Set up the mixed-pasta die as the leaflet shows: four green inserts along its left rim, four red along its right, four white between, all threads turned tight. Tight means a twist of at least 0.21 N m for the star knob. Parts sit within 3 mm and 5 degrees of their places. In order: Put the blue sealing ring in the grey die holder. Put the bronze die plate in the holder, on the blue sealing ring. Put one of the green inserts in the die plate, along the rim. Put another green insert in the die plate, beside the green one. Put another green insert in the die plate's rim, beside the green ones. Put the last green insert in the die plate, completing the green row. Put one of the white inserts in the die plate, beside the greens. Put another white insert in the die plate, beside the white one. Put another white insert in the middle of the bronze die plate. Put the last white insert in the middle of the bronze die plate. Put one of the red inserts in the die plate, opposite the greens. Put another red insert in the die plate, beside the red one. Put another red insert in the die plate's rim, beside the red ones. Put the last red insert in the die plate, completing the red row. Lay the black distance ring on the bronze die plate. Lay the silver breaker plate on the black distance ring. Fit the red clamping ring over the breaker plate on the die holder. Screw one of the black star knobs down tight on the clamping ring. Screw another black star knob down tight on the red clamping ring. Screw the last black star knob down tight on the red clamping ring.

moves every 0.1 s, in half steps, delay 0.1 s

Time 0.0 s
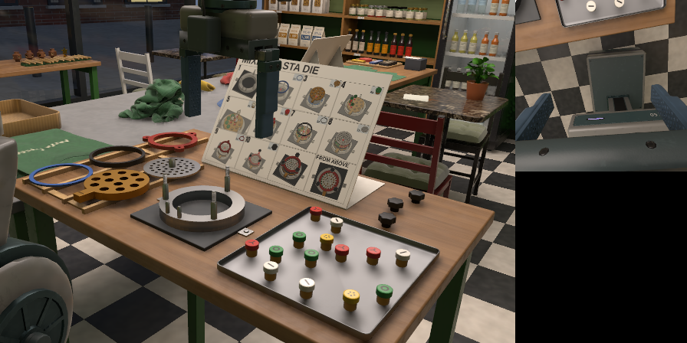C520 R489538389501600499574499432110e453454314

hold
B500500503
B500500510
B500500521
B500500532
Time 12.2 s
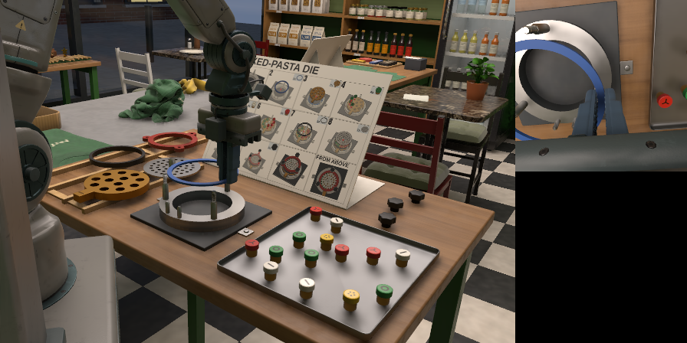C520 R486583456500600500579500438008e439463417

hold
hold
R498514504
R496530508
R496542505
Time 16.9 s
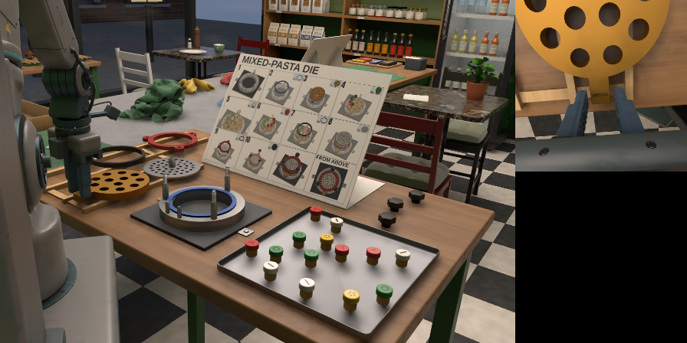C520 R411603473500600500579500439029e409469430

hold
hold
R500498500500500500471
hold
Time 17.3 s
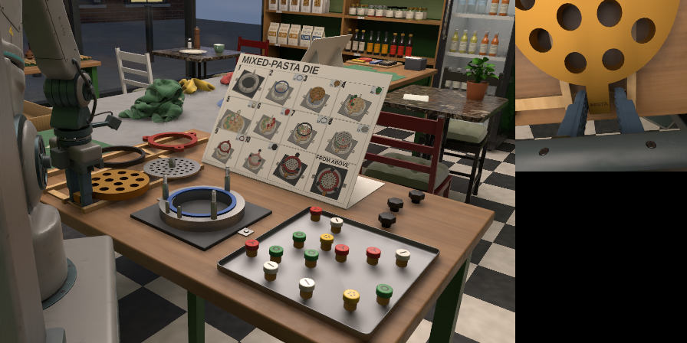C520 R412605473500600500579500439029e409470431

R500500500
hold
hold
hold
R500482500
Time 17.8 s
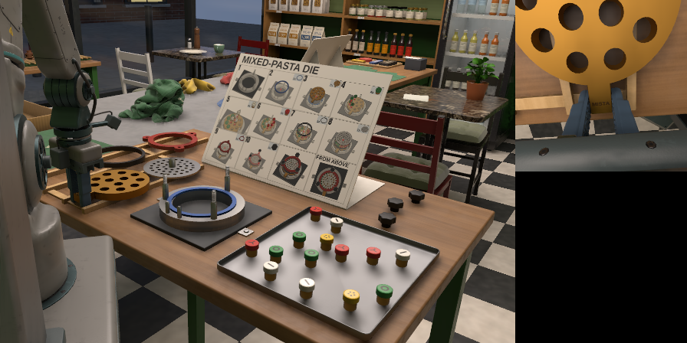C520 R412605473500600500580500440022e409470431

R501462502
R505440504
R507428507
R513414515
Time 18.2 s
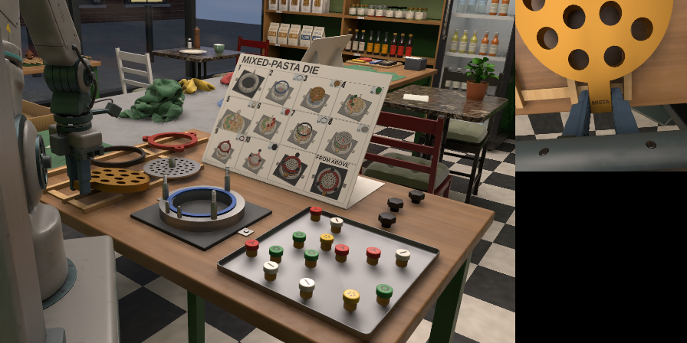C520 R412595474500600499580500440022e410465424

R520410525503500500500
R526416533
R530426540
R535440546
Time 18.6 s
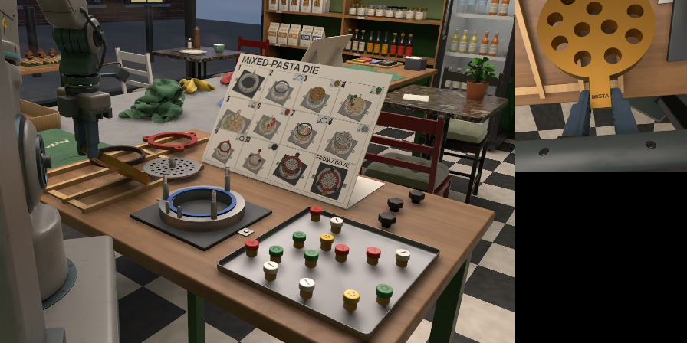C520 R417578481499600499580500440022e414462416

R541442552
R546448558
R545452557
R532442539503500498500
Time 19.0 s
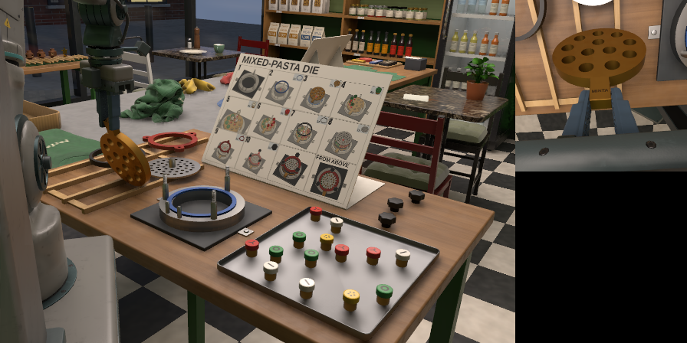C520 R426568493499600499580500439022e416463420

R521424520
R529426497
R550450477
R576474462
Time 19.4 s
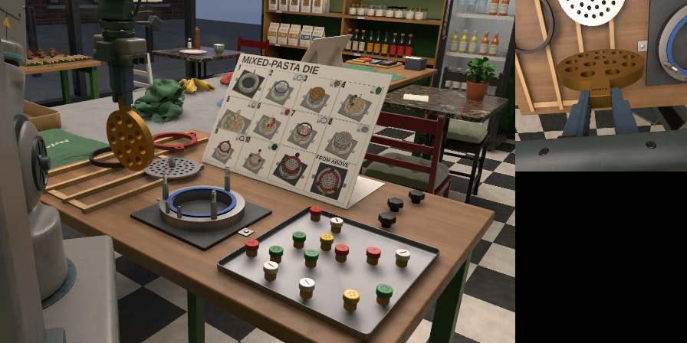C520 R434556493499600500580501440022e419461415

R587486454
R592492450
R593492452
R590492454500500497500
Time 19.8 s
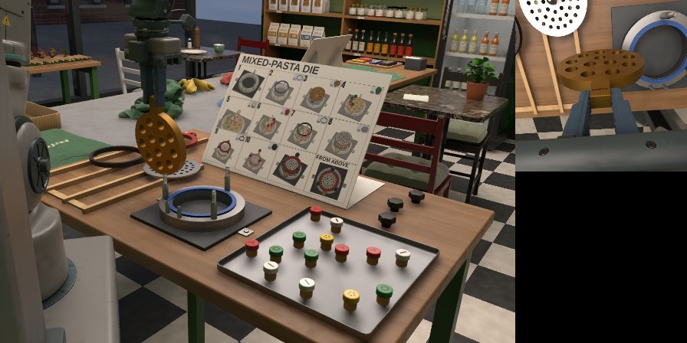C520 R453556483499600500580501440022e424459410

R581492455
R561490465
R543490477
R519490489
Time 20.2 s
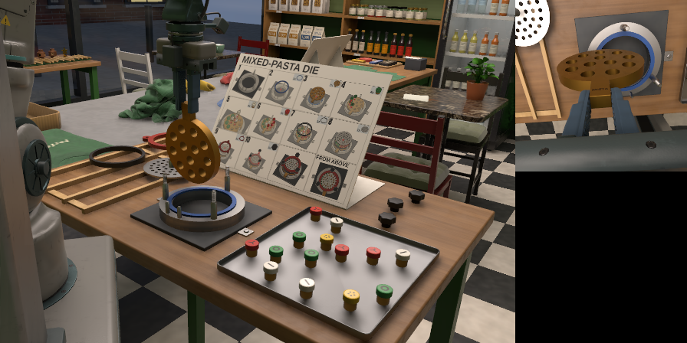C520 R468556476500600500580500440022e427459409

R505490497
hold
hold
R511496512
R519502523502502499500
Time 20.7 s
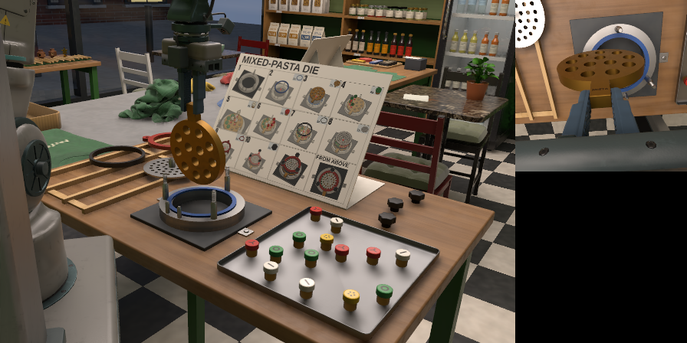C520 R468557475500600500580500440022e428459410

R521506527503502498500
R517506517
R509506506
R500506500
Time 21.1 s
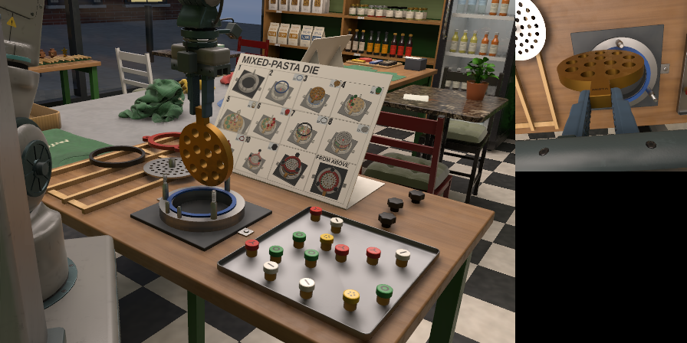C520 R472560480500600501579500439022e429461416

R487502485
R474502467
R465508454
R460520450
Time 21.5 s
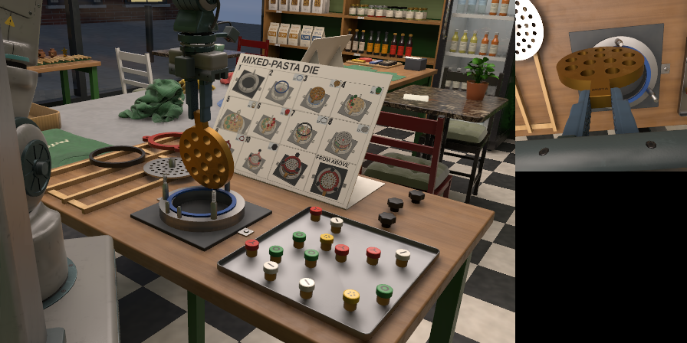C520 R469561476502600502579500439022e427459410

R460526450
R461530451
R466536455
R469542459497500502500
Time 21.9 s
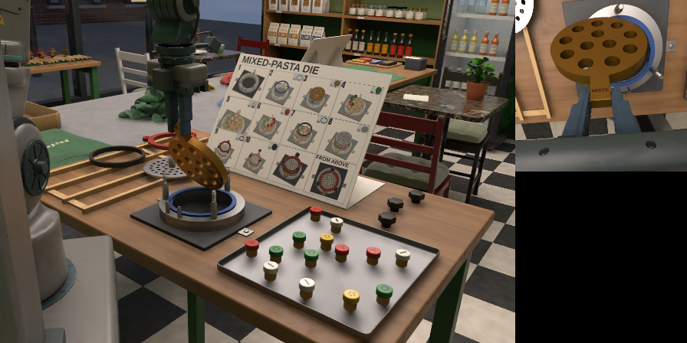C520 R461567465502600502579500439022e426457402

R474534467
R482524478
R492512489
hold
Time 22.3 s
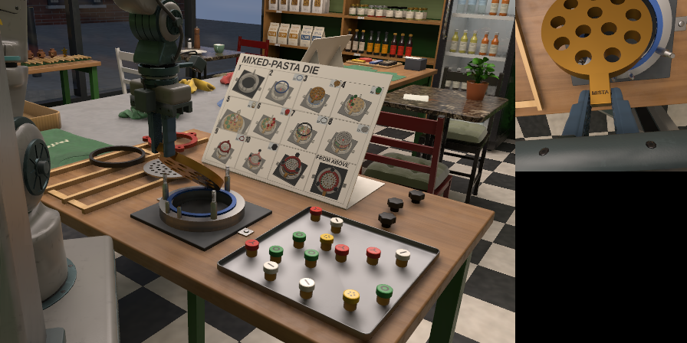C520 R456574459501600501579500439022e426457401

hold
hold
R505502497507500495500
R510506490513500491500
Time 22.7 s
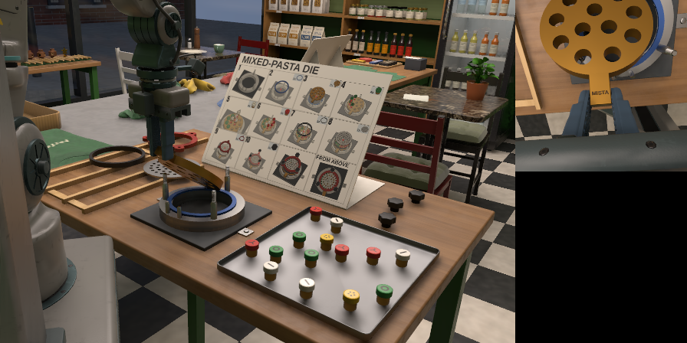C520 R456574459501600501579500439022e426456400

R515508487515500487500
R519508485514502488500
R517508483512502489500
R516508481512502489500
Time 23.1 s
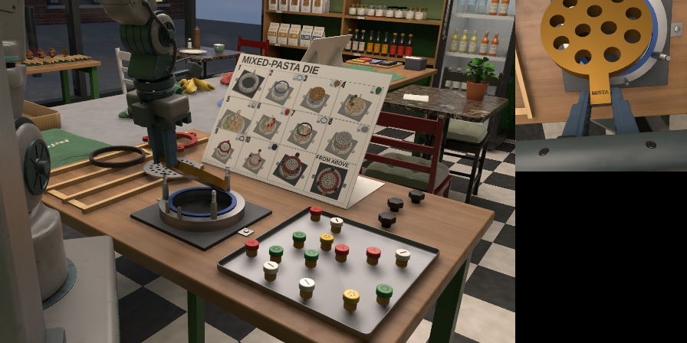C520 R459577456508599512580501440022e426455395

R513506481512502489500
R513506484509502491500
R508502490505502494500
R505498497
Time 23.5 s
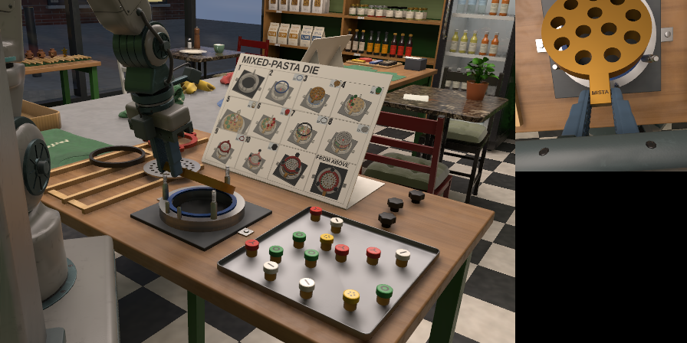C520 R461580453514597520580501440022e426455392

hold
hold
R501512492495502503500
R500528486490500507500
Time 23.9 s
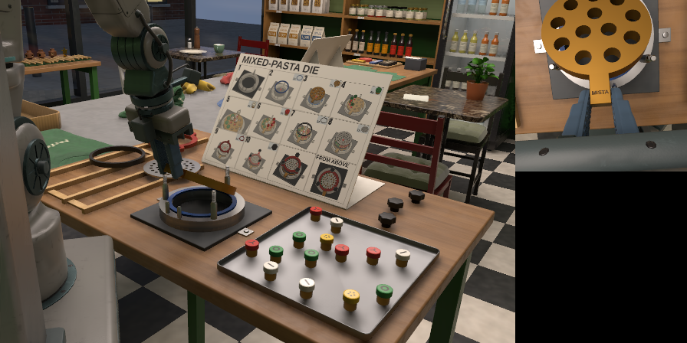C520 R461580453514597519580501440022e426455393

R499540484482502510500
R496540488478502513500
R496538491480504514500
R497532495487502509500
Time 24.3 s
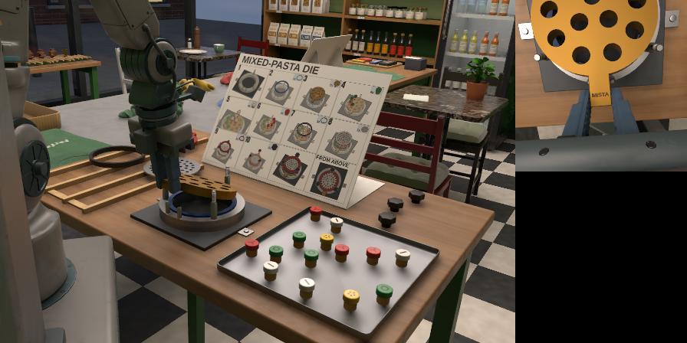C520 R460588449505600507580500440022e428458406

R498528497489502505500
R499526498491502504500
R500522500
R502522499
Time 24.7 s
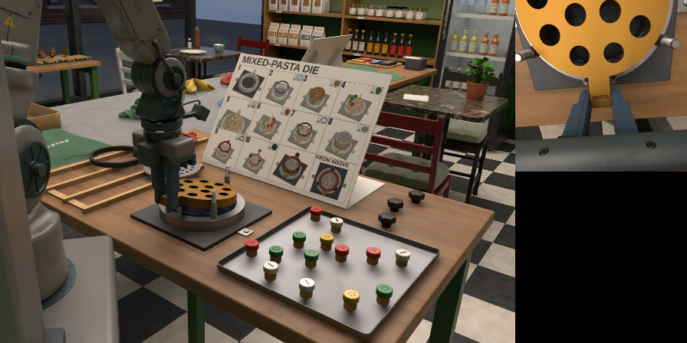C520 R459594449501600501580500439022e430461414

R500522500
R500518500
R502510499
R500504500498500501500
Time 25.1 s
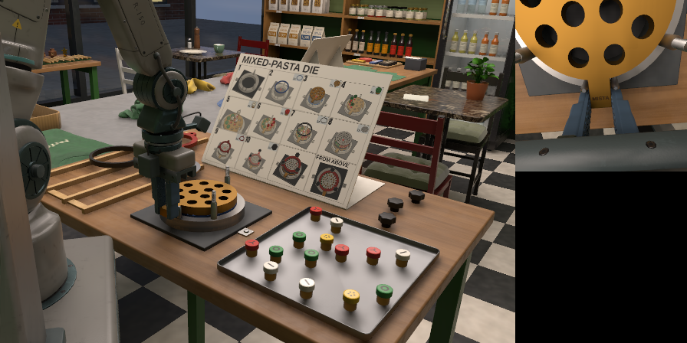C520 R459598449501600501579500439022e432462417

hold
hold
R500506500498500501510
R500506500498500501508
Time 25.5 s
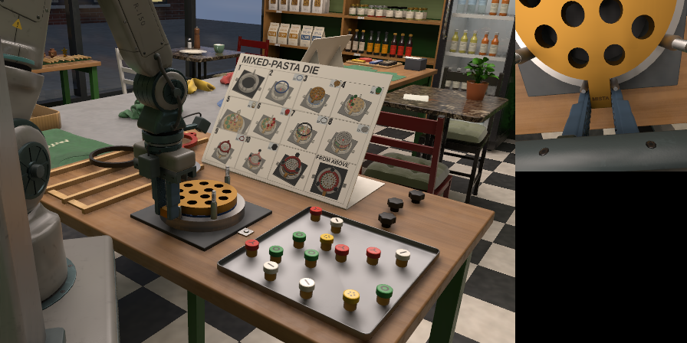C520 R459598449501600501579500439032e432462418

hold
hold
hold
hold
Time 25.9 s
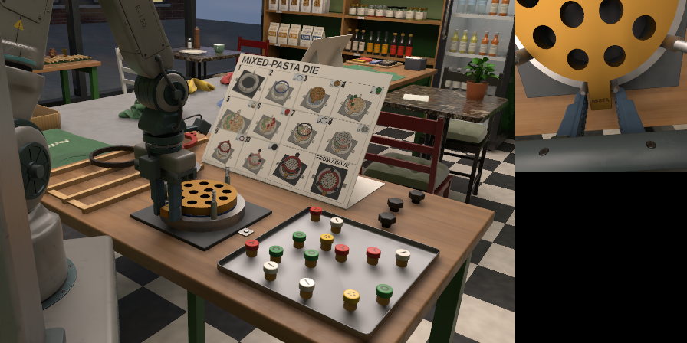C520 R459599449500600500579500439030e432463418

R499478498
R500452500
R502430499
R509424499500502500500
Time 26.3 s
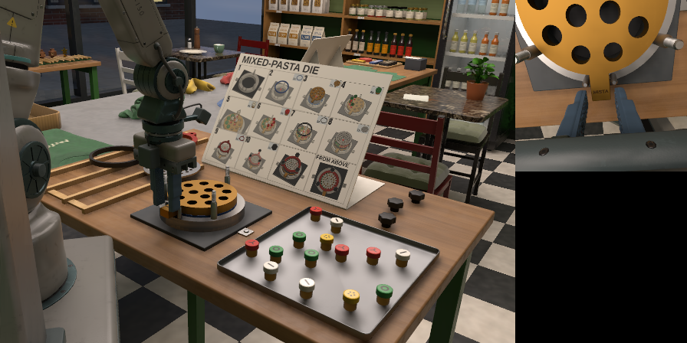C520 R459590448500600500579500439030e429459409

R534446493500510500500
R564474487500518500508
R593494484500524500500
R610502479498528501500
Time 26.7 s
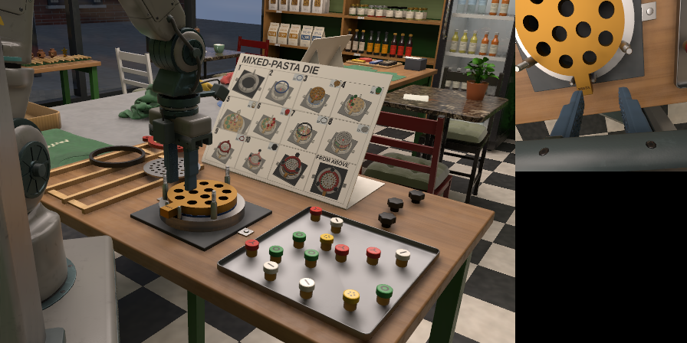C520 R472582446500600501572500430038e431458405

R618508476500530500500
R619514478499532498500e547528557
R618520476499532498500
R614526479500530500500
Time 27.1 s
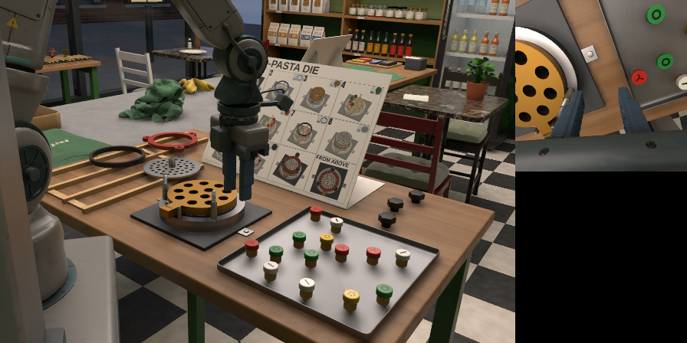C520 R497585441500600500553500415038e442464417

R609528478500528500500
R596528480499526498500
R566528486500518497500
R538524491502510499500
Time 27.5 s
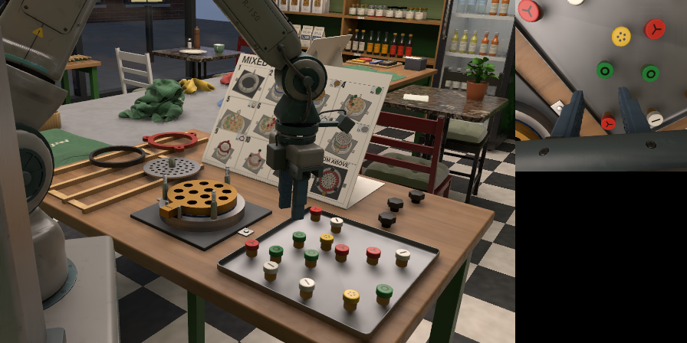C520 R517591437500600500537500407038e456472425

R515514497
hold
hold
R500498500
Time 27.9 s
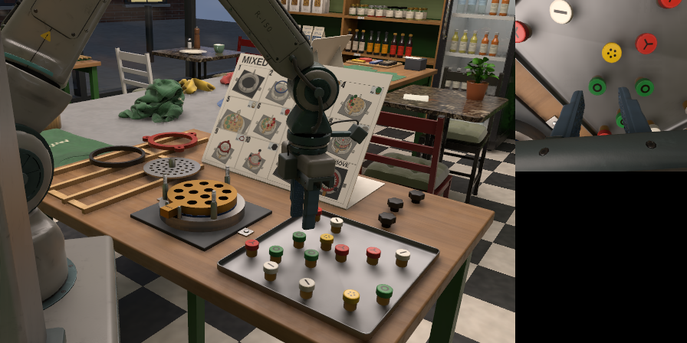C520 R519593437500600500535500406038e458474425

hold
hold
R499518506
R499536508
R499544506
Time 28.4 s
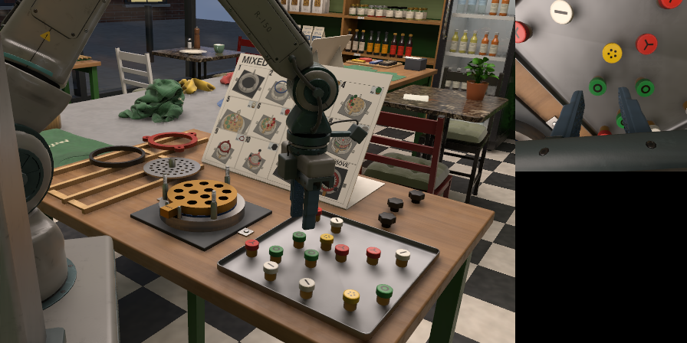C520 R519596438500600500535501406038e460475427

R500538503
R500522500
hold
R498500501
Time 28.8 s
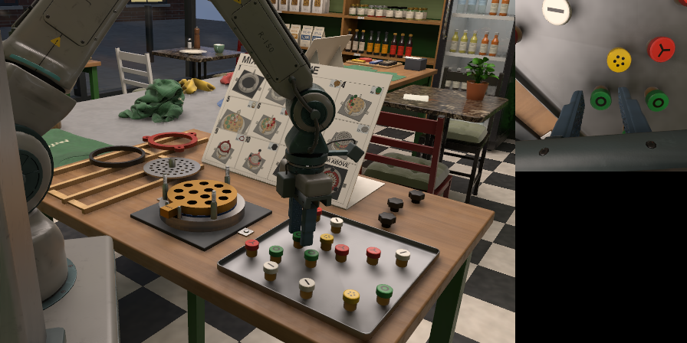C520 R519602438500600500535500406038e462478429

R497500500500500500462
hold
R500500500
hold
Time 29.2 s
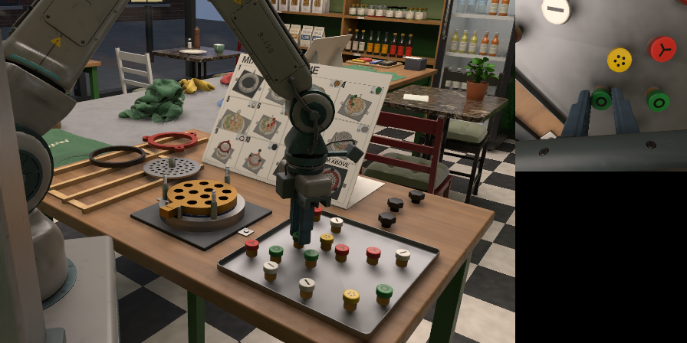C520 R519602438500600500535500406022e462478429

hold
hold
R493478505
R482454510
R456438524498500501500
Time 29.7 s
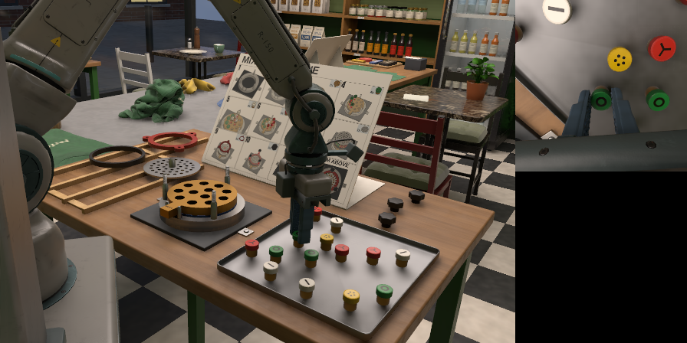C520 R518599439500600500535501406022e459475427

R430432537498500504500
R414432548497500507500
R406438551497500507500
R401454554497500507500
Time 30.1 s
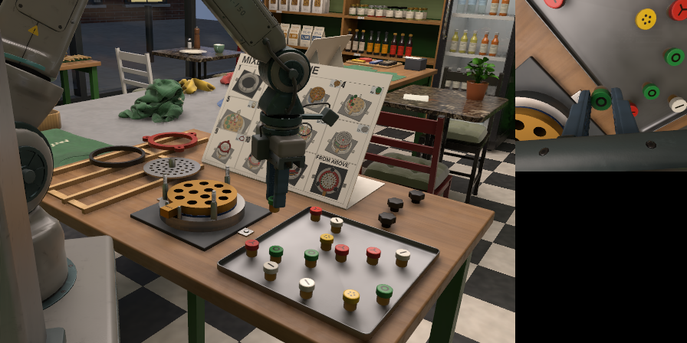C520 R503585447497600499535500406022e442467423

R395470556497500507500
R392486558499500508500
R390496560499500508500
R396500558497500507500
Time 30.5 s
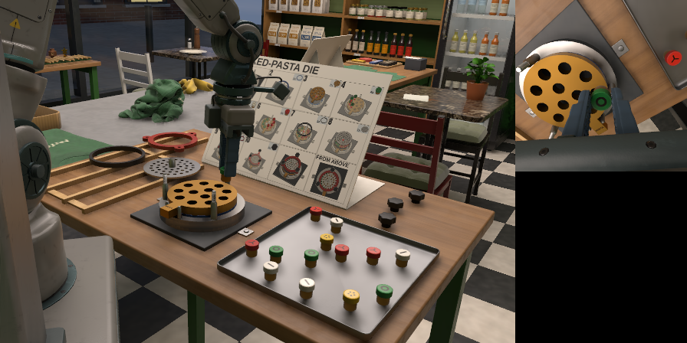C520 R480579459492600497535500406022e431464420

R406504551497500507500
R436520535
R465540520
R486548508501500502500
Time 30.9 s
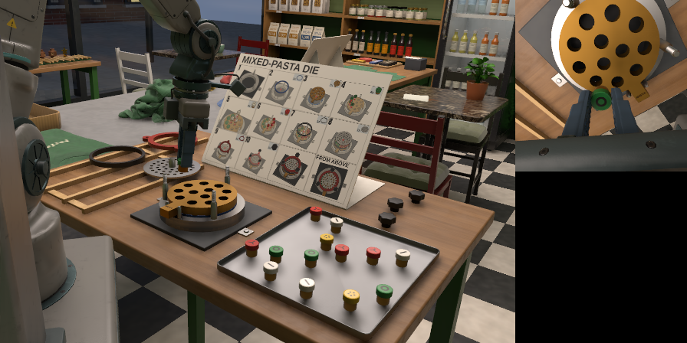C520 R463582468489599496535500406022e427465424

R497544502
R502526499
R502508499
hold
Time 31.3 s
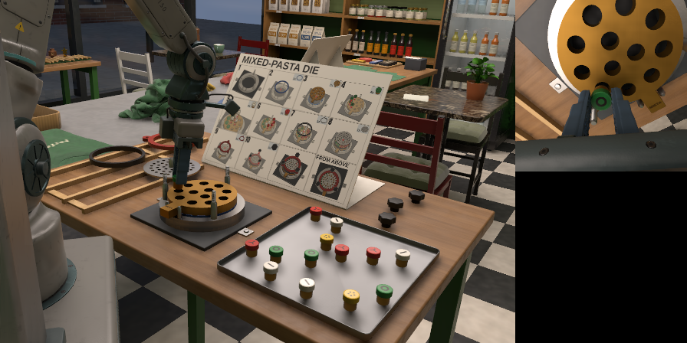C520 R462590469489599496535500406022e428467428

hold
R500502500
R500506497
R500508497
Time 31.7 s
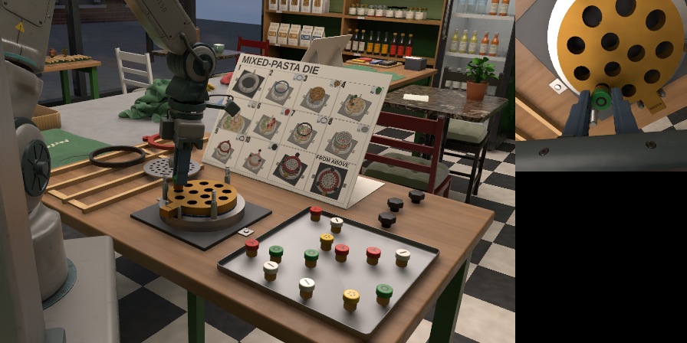C520 R462590469489599496535500406022e428467428

R502508499502500499500
R502510499503500493500
R500510500504500488500
R497514500504500485500
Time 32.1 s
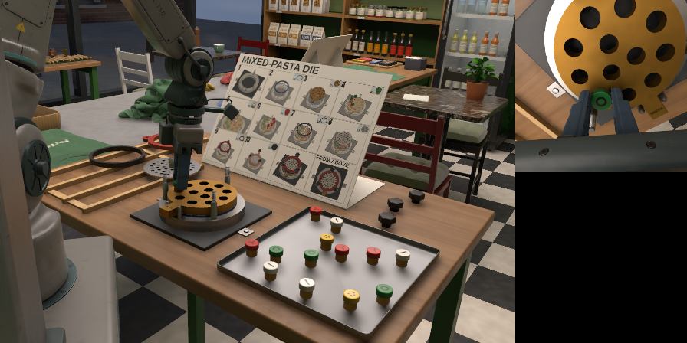C520 R462592469493600498535500406022e427468429

R497516500505500487500
R500510500
hold
R500502500500500500500
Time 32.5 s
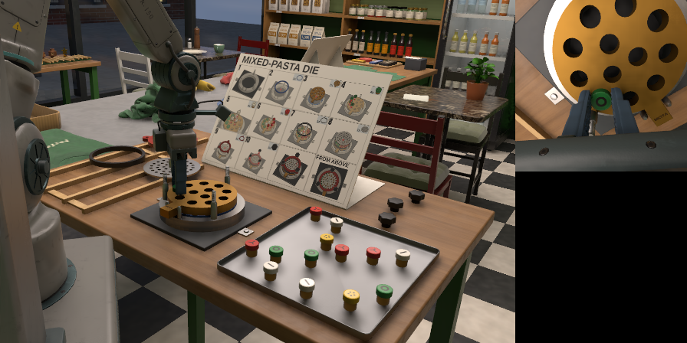C520 R462594469499600500535500406022e425467429

hold
R500502500500500500510
R500502500500500500505
hold
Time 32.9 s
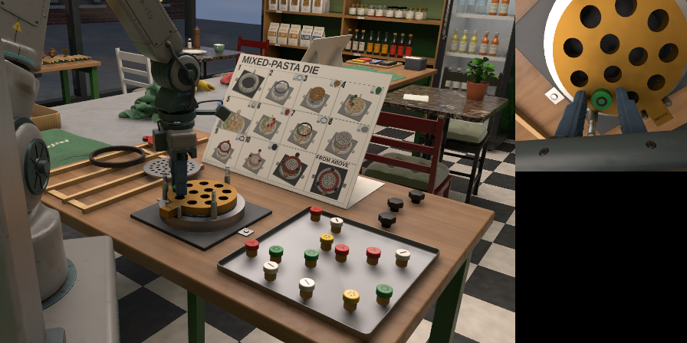C520 R462594469500600500535500406028e425468429

hold
hold
hold
R500474500
R502448499
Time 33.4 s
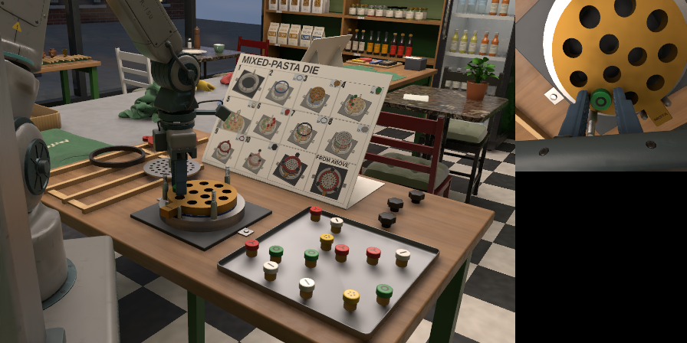C520 R462593469500600500535500406027e424467427

R512438486
R528446471500496500511
R557470445500492500500
R583492423500490500500
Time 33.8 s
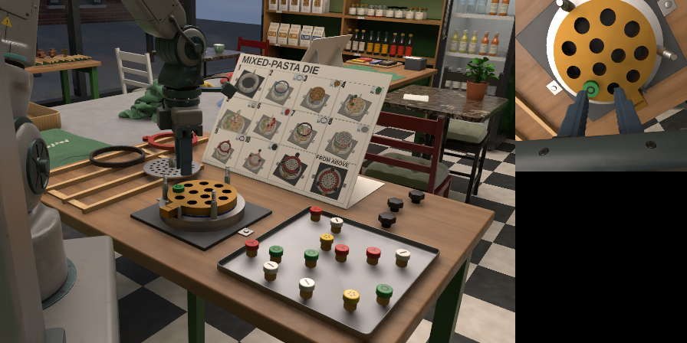C520 R468582462500600501538501408038e426462417

R596504411500488500500
R598508407499488498500
R597514405499488498500
R597522408497488500500
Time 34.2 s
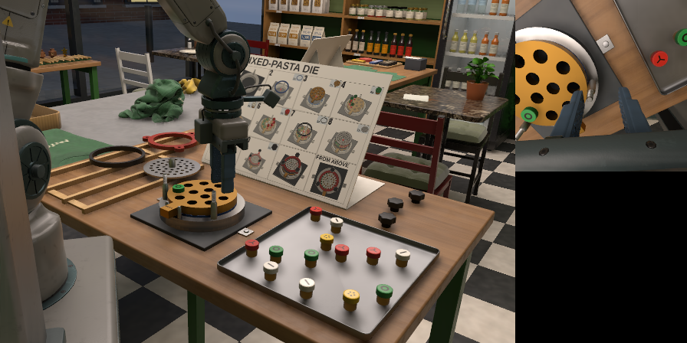C520 R489584442500600501546501411038e437461414

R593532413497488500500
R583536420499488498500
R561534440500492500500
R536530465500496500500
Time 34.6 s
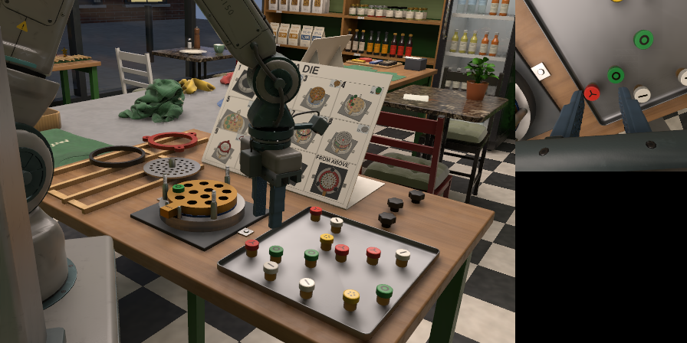C520 R507591426499600500553501415038e451466416

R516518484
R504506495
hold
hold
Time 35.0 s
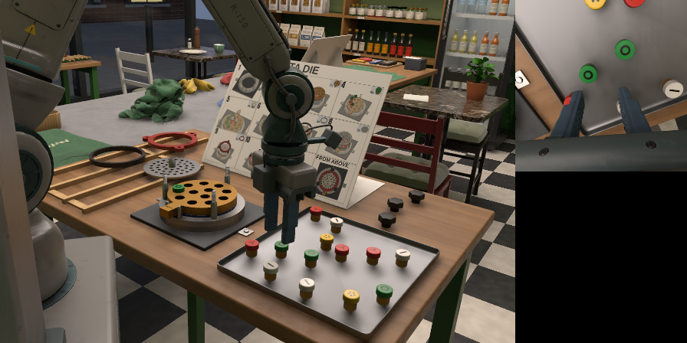C520 R509593424500600500554500416038e454467416

hold
hold
R518496497500492500500
R537494494500486500500
